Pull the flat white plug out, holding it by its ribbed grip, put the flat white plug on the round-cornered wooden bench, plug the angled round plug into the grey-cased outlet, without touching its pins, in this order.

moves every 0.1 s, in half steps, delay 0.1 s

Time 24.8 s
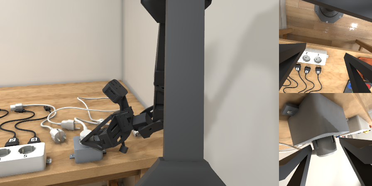C518 R467578392415542532465499406048 L384539331499600499402498480066

R510476505499500481500
R513462506497500469500
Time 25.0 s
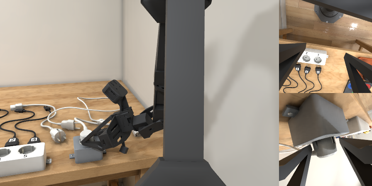C518 R467578391416544531465499406048 L384539331499600499402498480066

R510454509494500460500
R500452513494498455500
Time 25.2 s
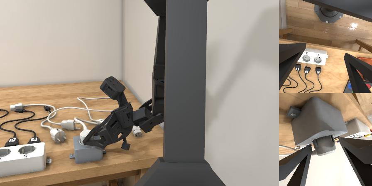C518 R468577391420552530464497407048 L384539331499600499402498480066

R492454514495498453500
R488456515495496453500
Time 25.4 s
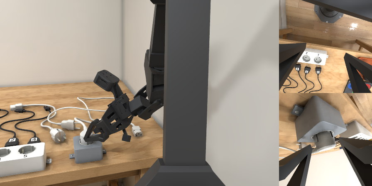C518 R468575391427563527463497407048 L384539331499600499402498480066

R489456517496496455500
R489464517493496453500
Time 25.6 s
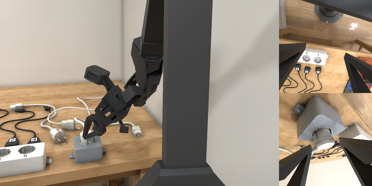C518 R467573391435573523463497407048 L384539331499600499402498480066

R490474514491494454500
R490480512493494458500
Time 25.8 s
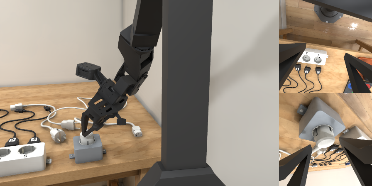C518 R467572391445581519462496407048 L384539331499600499402498480066

R492480514496492465500
R496482512500494477500
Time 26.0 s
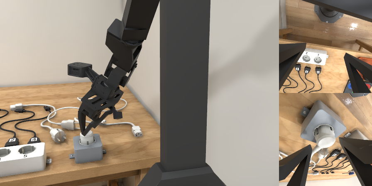C518 R466572391454588516463497407048 L384539331499600499402498480066

R498486511
hold
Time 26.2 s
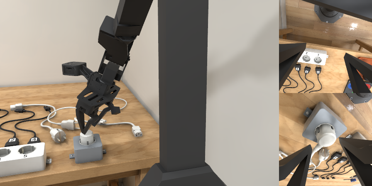C518 R466571391460591514464499407048 L384539331499600499402498480066

R498490511504498499500
hold
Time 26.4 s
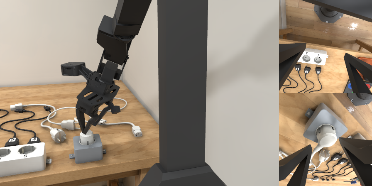C518 R466571391461591514465499406048 L384539331499600499402498480066

R495488510502500499460
R495488510503500501460
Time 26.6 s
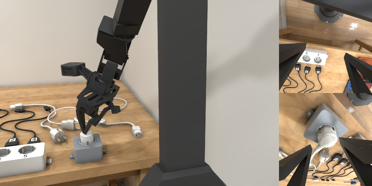C518 R466572392462591514465499406048 L384539331499600499402498480066

R495488508503500501461
hold
